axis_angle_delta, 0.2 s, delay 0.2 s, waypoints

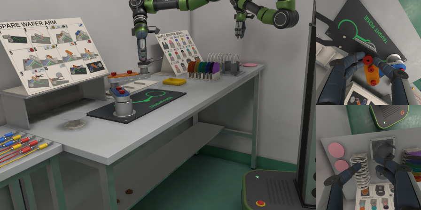R 262 -462 230, 0 0 -100, 37 93 0, 31, tips 0 -25 145, 12 24 146, -12 24 147. L 703 258 210, 0 0 -100, -34 94 0, 15, tips 0 17 145, 12 -16 146, -12 -15 146. Base. Camera 299 1546 403, 25 -92 -30, -97 -24 -6

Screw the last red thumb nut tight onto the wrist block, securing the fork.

right position: 0.1 0.0 0.0; gripper: 3.1; thumb: 0.0 0.0 0.0; index: 0.0 0.0 0.0; middle: 0.0 0.0 0.0
left position: 0.0 0.0 -0.1; rotation: 0.00 -0.04 -1.00 5.8; gripper: 0.1; thumb: 0.0 -0.9 -0.4; index: 0.0 0.8 -0.3; middle: 0.0 0.8 -0.3
base: 0.0 -0.1 0.1
